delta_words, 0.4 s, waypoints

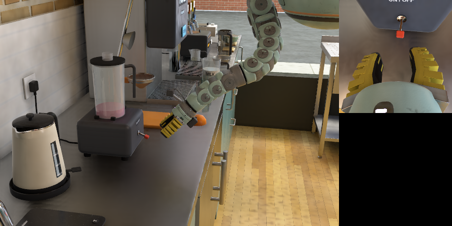R -14 567 1360, -73 68 -4, -6 0 100, 47. Camera 663, 0 35 94, 100 0 0

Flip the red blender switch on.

R left 16 down 35 away 2 tipaway 0 close 40
